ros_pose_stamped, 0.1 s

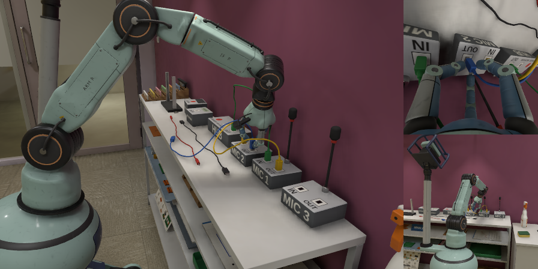R 537 -18 86, 11 42 -90, 17 89 43, 25, tips 0 -20 146, 19 9 146, -18 10 146. Base. Camera 113 -781 424, 29 89 -35, 95 -31 0
pose: {position: {x: 0.5374, y: -0.0184, z: 0.0865}, orientation: {x: 0.094, y: 0.970, z: 0.220, w: 0.034}}
gripper: {position: 0.0251}
thumb: {thumb_x: 0.0000, thumb_y: -0.0199, thumb_z: 0.1461}
index: {index_x: 0.0187, index_y: 0.0095, index_z: 0.1463}
middle: {middle_x: -0.0183, middle_y: 0.0101, middle_z: 0.1462}
base: {forward: 0.0000, left: 0.0000, turn_left: 0.000}

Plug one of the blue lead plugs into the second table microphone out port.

pose: {position: {x: 0.5370, y: -0.0176, z: 0.0910}, orientation: {x: 0.143, y: 0.976, z: 0.165, w: 0.028}}
gripper: {position: 0.0265}
thumb: {thumb_x: 0.0000, thumb_y: -0.0219, thumb_z: 0.1461}
index: {index_x: 0.0185, index_y: 0.0110, index_z: 0.1463}
middle: {middle_x: -0.0186, middle_y: 0.0105, middle_z: 0.1464}
base: {forward: -0.0001, left: -0.0001, turn_left: 0.000}
